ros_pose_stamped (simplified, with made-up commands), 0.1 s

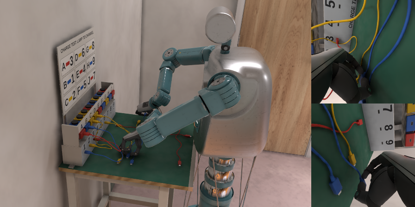R 437 -241 24, 0 -58 -82, 100 0 0, 4, tips 16 34 106, 19 59 108, 6 45 63. L 438 131 -1, 1 57 -82, -100 2 0, 3, tips 17 -34 105, 18 -61 106, 6 -44 69. Base. Camera 155 1277 847, 13 -89 -43, -98 -17 5
right_pose: {position: {x: 0.4366, y: -0.2412, z: 0.0244}, orientation: {x: 0.674, y: 0.673, z: -0.215, w: 0.215}}
right_gripper: {position: 0.0035}
right_thumb: {thumb_x: 0.0161, thumb_y: 0.0336, thumb_z: 0.1062}
right_index: {index_x: 0.0186, index_y: 0.0590, index_z: 0.1085}
right_middle: {middle_x: 0.0064, middle_y: 0.0452, middle_z: 0.0627}
left_pose: {position: {x: 0.4383, y: 0.1308, z: -0.0011}, orientation: {x: -0.668, y: 0.681, z: 0.209, w: 0.216}}
left_gripper: {position: 0.0030}
left_thumb: {thumb_x: 0.0174, thumb_y: -0.0344, thumb_z: 0.1050}
left_index: {index_x: 0.0182, index_y: -0.0609, index_z: 0.1060}
left_middle: {middle_x: 0.0060, middle_y: -0.0439, middle_z: 0.0689}
base: {forward: 0.0000, left: 0.0000, turn_left: 0.000}

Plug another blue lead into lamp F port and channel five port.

right_pose: {position: {x: 0.4369, y: -0.2412, z: 0.0243}, orientation: {x: 0.674, y: 0.673, z: -0.215, w: 0.215}}
right_gripper: {position: 0.0001}
right_thumb: {thumb_x: 0.0165, thumb_y: 0.0413, thumb_z: 0.1024}
right_index: {index_x: 0.0194, index_y: 0.0501, index_z: 0.1033}
right_middle: {middle_x: 0.0064, middle_y: 0.0452, middle_z: 0.0628}
left_pose: {position: {x: 0.4379, y: 0.1314, z: -0.0033}, orientation: {x: -0.667, y: 0.681, z: 0.211, w: 0.215}}
left_gripper: {position: 0.0000}
left_thumb: {thumb_x: 0.0195, thumb_y: -0.0484, thumb_z: 0.0980}
left_index: {index_x: 0.0213, index_y: -0.0472, index_z: 0.0993}
left_middle: {middle_x: 0.0060, middle_y: -0.0439, middle_z: 0.0660}
